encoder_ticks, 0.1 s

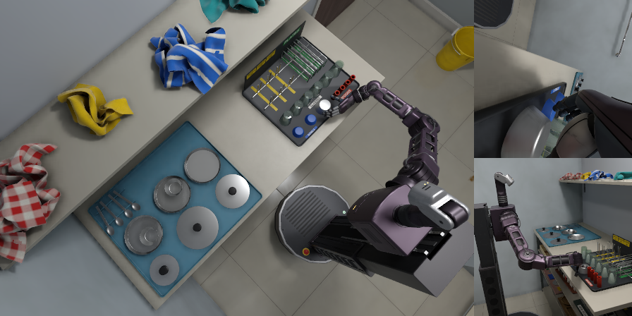R joints 11 61 -16 83 -59 65 27, 474 -310 52, 76 30 -57, -42 90 -8, 81, tips 12 -10 103, 18 88 104, 3 89 105, -10 89 102, -24 87 86. Torso joints 713. Base. Camera 394 373 1290, 15 -15 -98, -68 -73 0
2178,2739,1864,2993,1375,2782,2360,81,12,-10,103,18,88,104,3,89,105,-10,89,102,-24,87,86,713,0,0,2048

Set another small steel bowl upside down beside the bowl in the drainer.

2145,2798,1900,3059,1412,2773,2400,81,13,-10,103,18,89,105,3,89,105,-10,89,102,-24,87,86,713,0,0,2048
